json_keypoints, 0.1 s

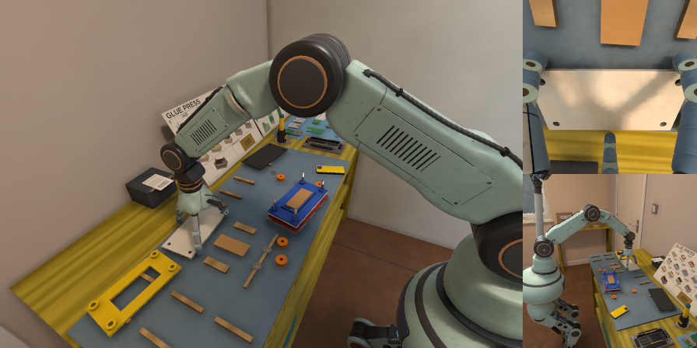R 582 50 36, 0 0 -100, 42 91 0, 142, tips 0 -83 146, 72 41 146, -72 42 146. Base. Camera 160 396 575, 43 -70 -58, -87 -49 -5
{"arm": {"points": [582.0, 50.3, 156.1, 548.7, -23.3, 35.9, 616.0, 124.2, 36.3], "thumb": [0.0, -83.0, 146.4], "index": [71.9, 41.1, 146.0], "middle": [-71.8, 41.7, 146.4]}, "base": [0.0, 0.0, 0.000]}

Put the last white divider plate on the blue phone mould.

{"arm": {"points": [581.7, 50.5, 150.1, 548.6, -23.2, 29.9, 616.2, 124.1, 30.3], "thumb": [0.0, -83.1, 145.9], "index": [71.1, 41.3, 146.4], "middle": [-71.7, 41.7, 146.5]}, "base": [-0.1, 0.0, 0.000]}
